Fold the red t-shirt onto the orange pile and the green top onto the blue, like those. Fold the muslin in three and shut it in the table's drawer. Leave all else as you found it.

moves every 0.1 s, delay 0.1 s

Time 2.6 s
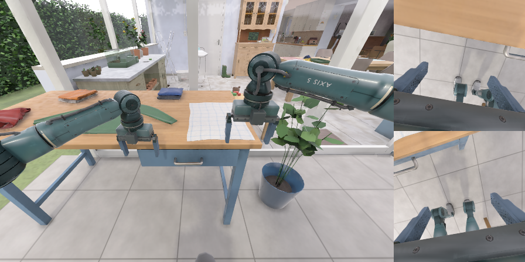C533 R541570342500600500600500495110e599525296 L447597357500600500600500496110e399552300 E503534

hold
E510499
E535498
E568496
E598495
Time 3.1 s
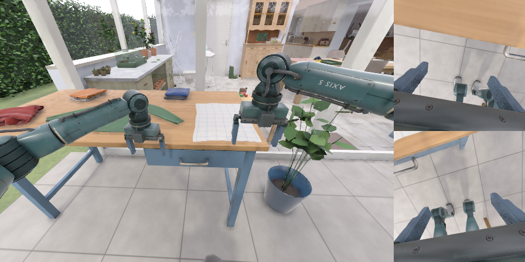C533 R554570336500600500599500483110e606525284 L463597362500600500599500484110e409552312 E510533

E615494
E614494
E594495
E561497
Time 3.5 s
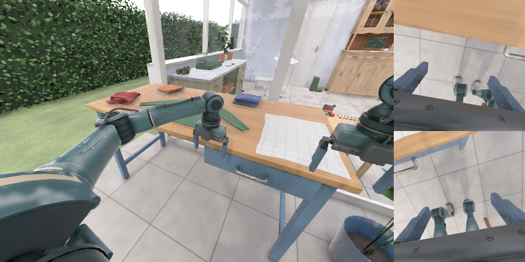C531 R597570300500600499580500440110e620526230 L528598365500600500581500441110e456552345 E537532

hold
hold
hold
hold
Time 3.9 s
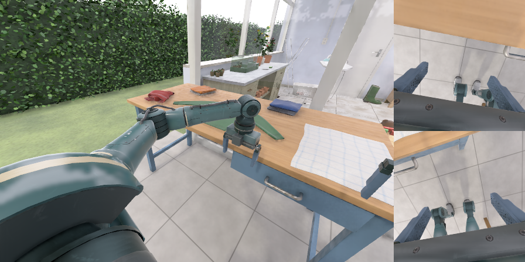C531 R604570290500600499573500432110e619526217 L542598361500600500574500433110e469552349 E543532

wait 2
R509505485 L487499503
R519509470 L474498506
R523511464 L469496506
R522511465 L470496506
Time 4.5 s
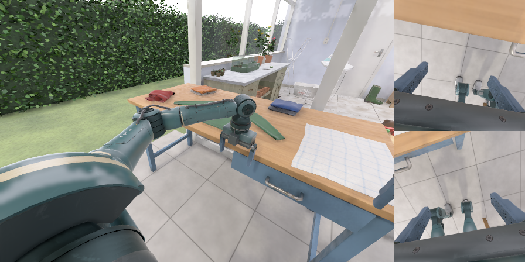C531 R609573281500600500573500432110e622528207 L535597363500600500574500432110e461552349 E543532

R522511465 L470497507
R522511464 L470498507
R522511464 L470497507
R522511465 L469497507
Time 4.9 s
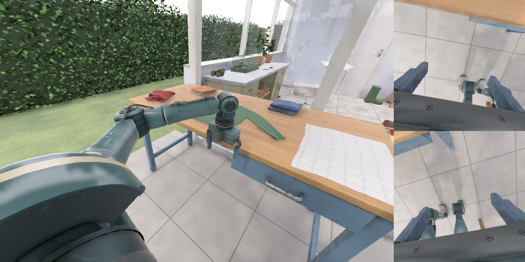C531 R619578266500600500573500432110e624533190 L522596365500600500574500432110e448551348 E543532

R522511465e497506465 L469497507
R522511465e495506465 L470497507
R522510465e493505465 L470497506
R522511465 L470498506500501500500
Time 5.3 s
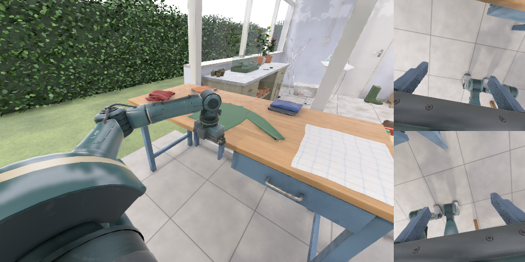C531 R628583251500600500573500432110e622536175 L509595368500600500574500432110e437550345 E543532

R523510465 L470497507
R523511464 L470497507
R522511464 L470497506
R522511465500500499500 L470497506
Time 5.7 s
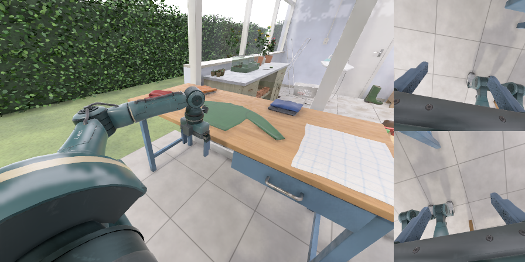C531 R638587235499600500573500432110e618539162 L495593371500600500573500432110e426547340 E543532

R522511465 L470497507
R521510467 L472497507
R513506480 L482498504
R504502493
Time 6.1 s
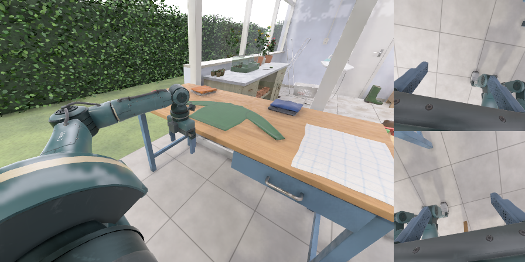C531 R647592221500600500573500432110e613541154 L483592374500600500573500432110e419545336 E543532

hold
hold
hold
R500497501 L500498500e500495501
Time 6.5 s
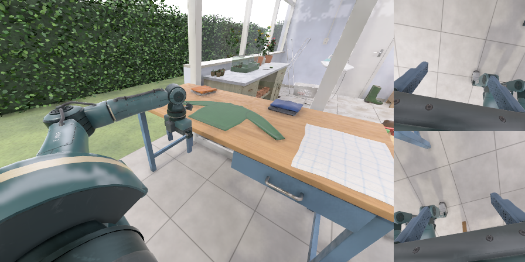C531 R647592220500600500573500432110e613541154 L482592374500600500573500432110e419545336 E543532

R500493501e500492500 L500493500e500491500
R500488500e500487500 L500488500e500487500
R500484500e500483500 L500484500e500483500
R500480500e500479500 L500480500e500480500
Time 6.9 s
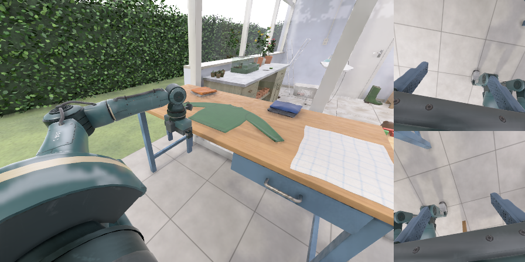C531 R647592220500600500573500432110e613541154 L483592374500600500573500432110e419545336 E543532

R500476500e500478500 L500476500e500478500
R500472500e500477500 L500472500e500477500
R500474500e500477500 L500473500e500477500
R500478500e500478500 L500478500e500478500
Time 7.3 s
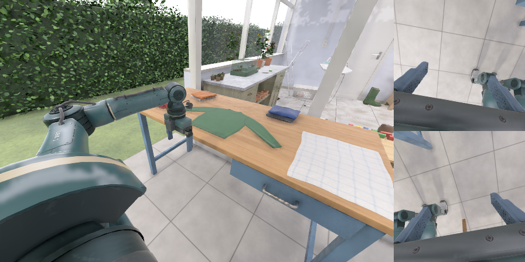C531 R647590220500600500573500432110e613540154 L483590374500600500573500432110e419545336 E543532

R500479500e500478500 L500480500e500479500
R500479500e500478500 L500479500e500479500
R500478500e500478500 L500479500e500478500
R500478500e500478500 L500478500e500478500
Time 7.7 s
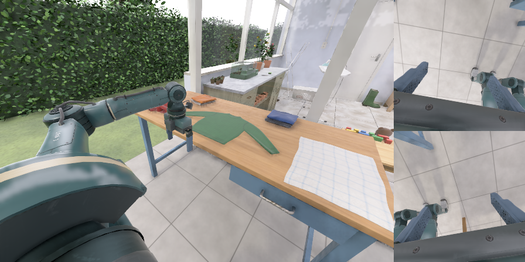C531 R647590220500600500573500432110e613540154 L482591374500600500573500432110e419545336 E543532

R500478500e500478500 L500478500e500478500
R500478500e500478500 L500478500e500478500
R500478500e500478500 L500478500e500478500
R500479500e500479500 L500478500e500478500
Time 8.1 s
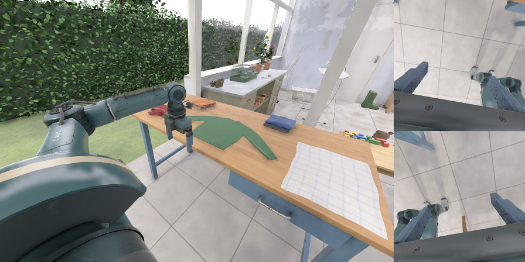C531 R647590220500600500573500432110e613540154 L482590374500600500573500432110e419545336 E543532

R500479500e500479500 L500479500e500478500
R500479500e500479500 L500479500e500478500
R500480500e500478500 L500480500e500479500
R500480500e500478500 L500479500e500479500
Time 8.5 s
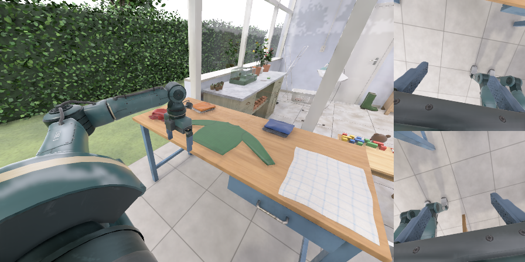C531 R647591220500600500573500432110e613540154 L482591374500600500573500432110e419545336 E543532

R500478500e500478500 L500478500e500478500
R500477500e500478500 L500478500e500478500
R500479500e500479500 L500479500e500478500
R500480500e500479500 L500480500e500479500
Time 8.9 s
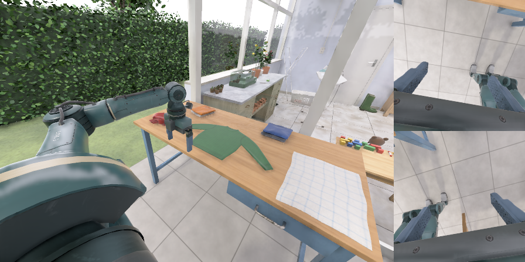C531 R647590220500600500573500432110e613540154 L482591374500600500573500432110e419545336 E543532

R500483500e500479500 L500483500e499479500
R500487500e500482499 L500488500e499482499
R500492500e500490499 L500492500e500489500
Re500497500
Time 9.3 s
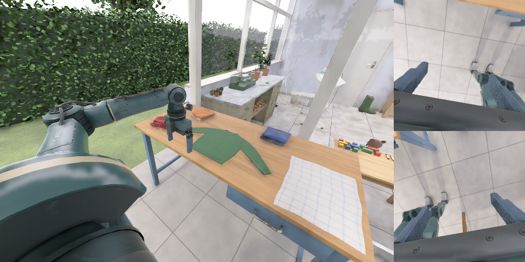C531 R647592221500600500573500432110e613541154 L482593374500600500573500432110e419545336 E543532

hold
hold
hold
E497500
E479505
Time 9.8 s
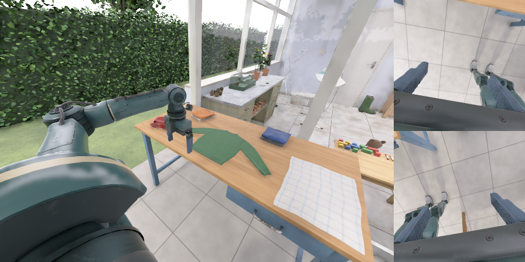C531 R647592221500600500573500432110e614541154 L482592374500600500573500432110e418545335 E543532

E449513
E415523
E389530
E379533
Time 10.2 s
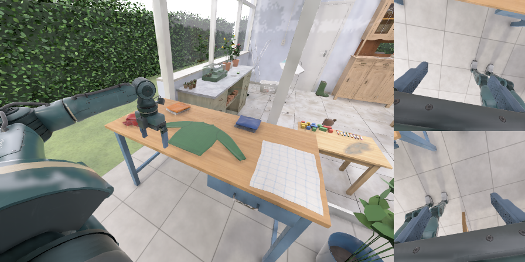C536 R643591264500600500590500456110e631539191 L441591362500600500590500456110e391543307 E526536

E386530
E411524
E446514
hold
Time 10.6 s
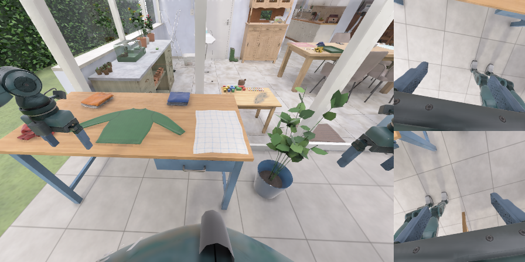C542 R617588320500600500600500497110e635537248 L392589328500600500600500497110e369541257 E502543

hold
hold
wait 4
B500501500
B501504500
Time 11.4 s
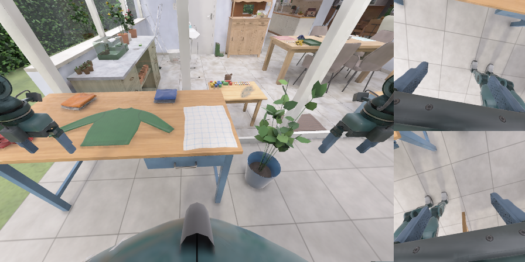C542 R614588324500600500600500500110e635537252 L389588324500600500600500500110e368541253 E500543

B501507500
B502509500
B502511500
B503514500
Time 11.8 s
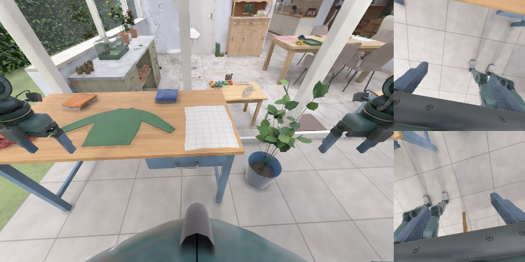C542 R614588324500600500600500500110e634537252 L389588324500600500600500500110e368541253 E500543

B503516500
B503519500
B503521501
B504523501
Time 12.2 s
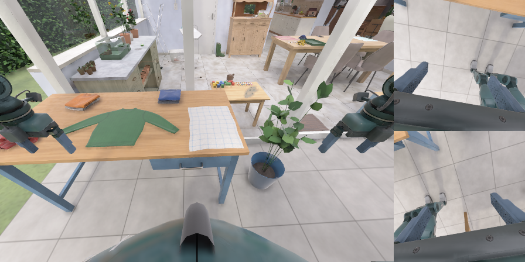C542 R614588324500600500600500500110e633537252 L389588324500600500600500500110e367541253 E500543

B505525500
B505527500
B505528500
B506530500
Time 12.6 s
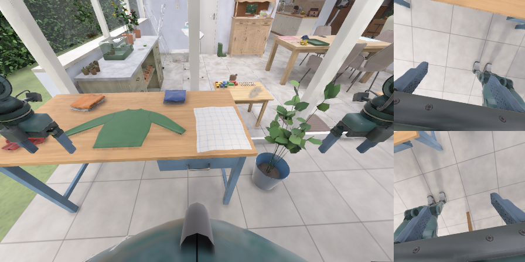C542 R614588324500600500600500500110e633537252 L389588324500600500600500500110e367541253 E500543

B506532500
B506534501
B506535501
B507536501
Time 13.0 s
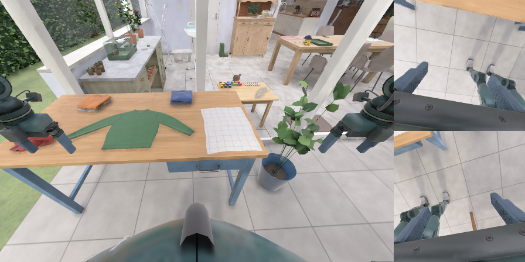C542 R614588324500600500600500500110e633537253 L389588324500600500600500500110e366541253 E500543

B507537500
B507538500
B507539500
B507539501
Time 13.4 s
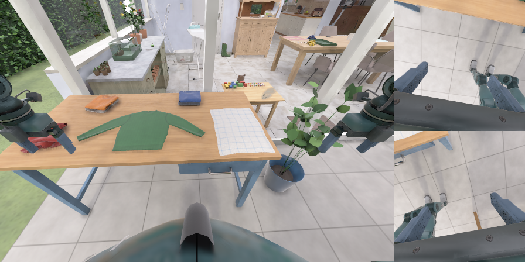C542 R614588324500600500600500500110e633537253 L389588324500600500600500500110e366541253 E500543

B507540501
B507540500
B507540500
B507540501
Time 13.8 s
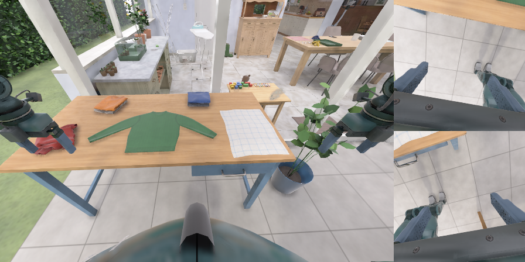C542 R614588324500600500600500500110e633537253 L389588324500600500600500500110e366541253 E500543

B508540501
B508539500
B507539500
B507538501
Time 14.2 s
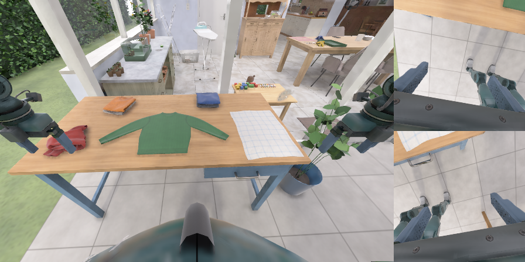C542 R614588324500600500600500500110e633537252 L389588324500600500600500500110e366541253 E500543

B507538501
B507537500
B506535500
B506534500
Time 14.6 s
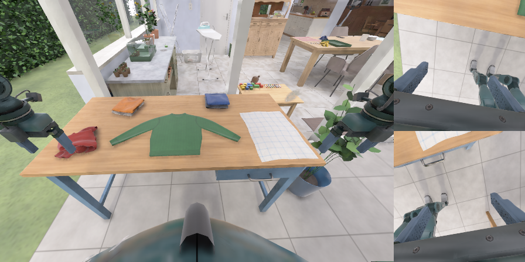C542 R614588324500600500600500500110e633537252 L389588324500600500600500500110e367541253 E500543

B506533501
B506531501
B505529500
B505527500
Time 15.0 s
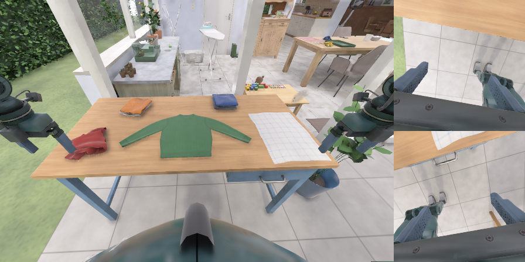C542 R614588324500600500600500500110e634537252 L389589324500600500600500500110e367541253 E500543

B505526500
B504524500
B504522500
B503519501
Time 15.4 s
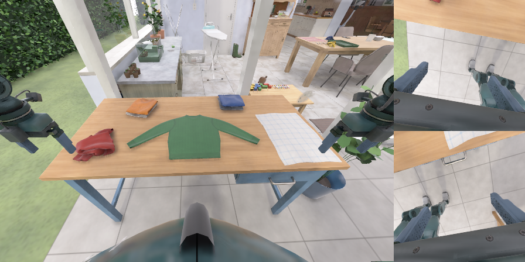C542 R614588324500600500600500500110e634537252 L389588324500600500600500500110e367541253 E500543

B503517501
B503514500
B503512500
B502510500
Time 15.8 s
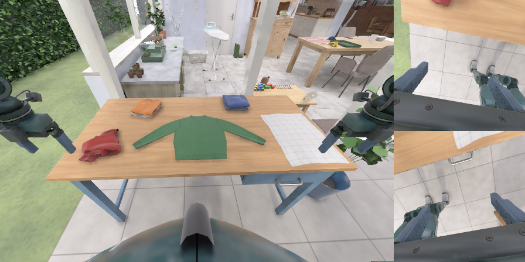C542 R614588324500600500600500500110e634537252 L389588324500600500600500500110e368541253 E500543

B501508500
B500505500
hold
hold
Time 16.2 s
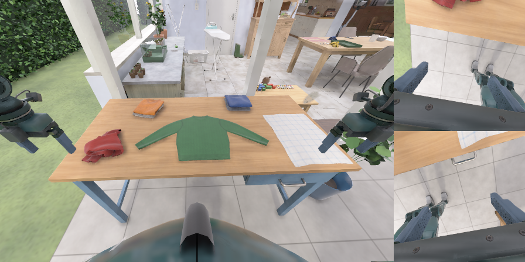C542 R614588324500600500600500500110e635537252 L389588324500600500600500500110e369541253 E500543

hold
hold
hold
E500505
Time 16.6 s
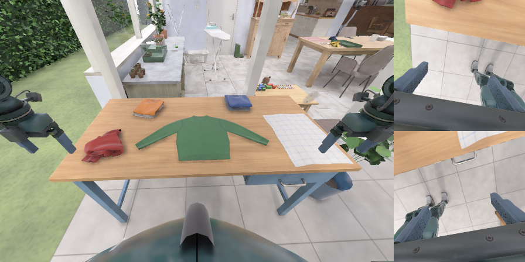C542 R614588324500600500600500500110e635537252 L389588324500600500600500500110e368541253 E500543

E500524
E500551
E500572
E500573
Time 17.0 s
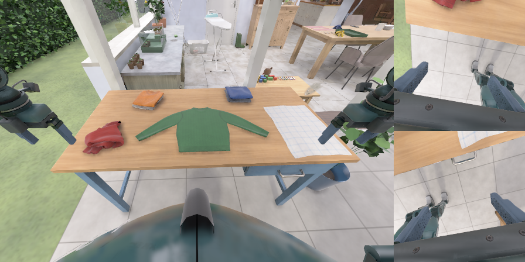C550 R614586325500600500600500500110e635535254 L389586326500600500600500500110e368539254 E500550

E500552
hold
hold
hold
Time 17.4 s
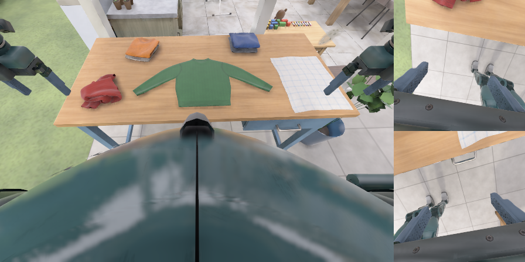C562 R614583329500600500600500500110e635531257 L390583329500600500600500500110e368535258 E500563

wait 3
E500499
E500484
E500459
E500435
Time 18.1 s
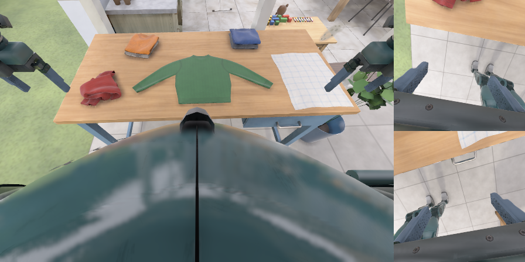C561 R614583328500600500600500500110e635532256 L390583329500600500600500500110e368536258 E500561

E500430
E500447
hold
hold
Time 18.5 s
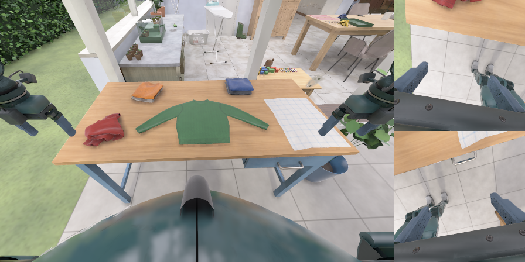C546 R614587325500600500600500500110e635536253 L389587325500600500600500500110e368540253 E500546

hold
hold
hold
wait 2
B506499500
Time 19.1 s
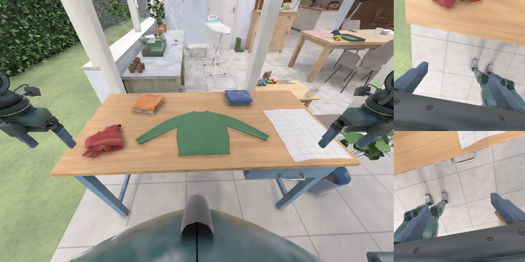C544 R614588324500600500600500500110e635536253 L389588324500600500600500500110e368540253 E500545

B517496501
B531493503
B543491504
B553490505
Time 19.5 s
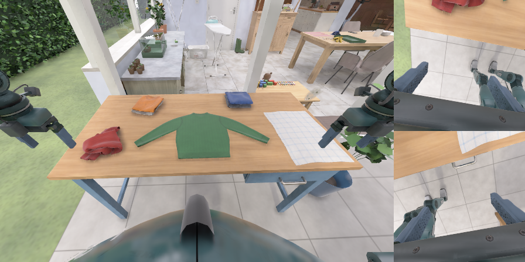C544 R614588324500600500600500500110e635536256 L389588325500600500600500500110e369540256 E500545

B558489505
B559488505
B556488504
B550490504
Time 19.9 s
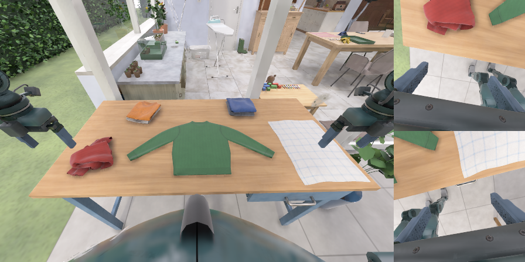C544 R614588324500600500600500500110e635536255 L389588324500600500600500500110e369540256 E500545

B540492504
B528494503
B514497501
hold
